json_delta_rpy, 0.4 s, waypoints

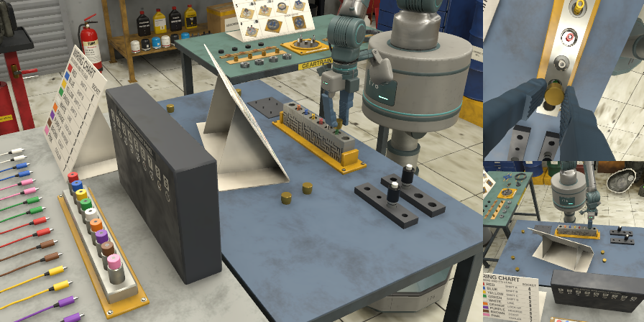R 502 222 116, -4 0 -100, -100 0 4, 25. Base. Camera 1344 1219 726, -40 -77 -50, -88 48 -2

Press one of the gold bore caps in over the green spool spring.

{"arm": {"position": {"x": 0.2, "y": 0.7, "z": -17.1}, "rotation": {"roll": 0.1, "pitch": -0.2, "yaw": 0.0}, "grip": 0.00}, "base": {"forward": 0.0, "left": 1.2, "turn_left": 0.0}}
